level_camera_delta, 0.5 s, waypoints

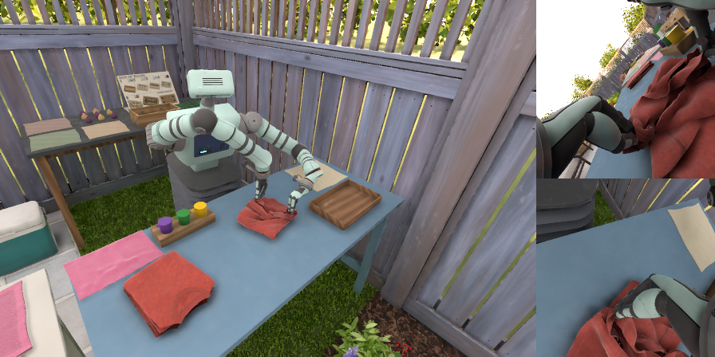R -18 720 985, -30 85 -43, 49 53 70, 0, tips 11 36 105, 18 39 104, 6 45 106. L 129 720 895, -23 91 -34, 52 41 75, 0, tips 13 -28 104, 18 -39 104, 3 -37 105. Base. Camera 775, 2 53 85, 100 -4 0

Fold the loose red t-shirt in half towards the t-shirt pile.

R496484495508500494500t505533484i497484492m499489494 L496484494506500497501t503472488i497517491m502508495 B500500500
